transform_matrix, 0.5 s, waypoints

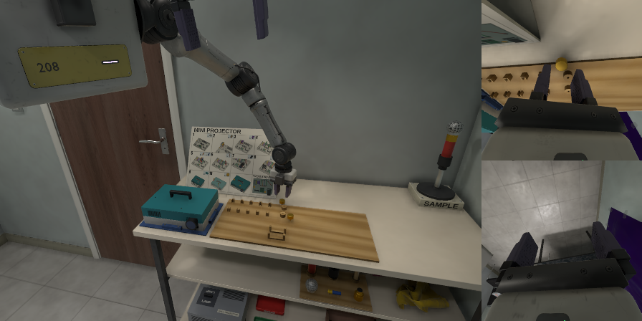R 437 51 651, 5 14 -99, 91 40 11, 94. L 256 579 68, 0 0 -100, 99 13 0, 37. Base. Camera 702 -264 640, -56 72 -41, 80 60 -4
right matrix: -0.407 0.912 0.054 0.437 0.907 0.396 0.139 0.051 0.105 0.106 -0.989 0.651; gripper: 0.094
left matrix: -0.130 0.992 -0.003 0.256 0.992 0.130 0.002 0.579 0.002 -0.003 -1.000 0.068; gripper: 0.037
base: 0.000 0.000 0.000

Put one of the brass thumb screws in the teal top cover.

right matrix: -0.407 0.912 0.054 0.437 0.907 0.397 0.139 0.051 0.105 0.106 -0.989 0.651
left matrix: -0.130 0.991 0.004 0.253 0.991 0.130 0.003 0.585 0.002 0.004 -1.000 0.027
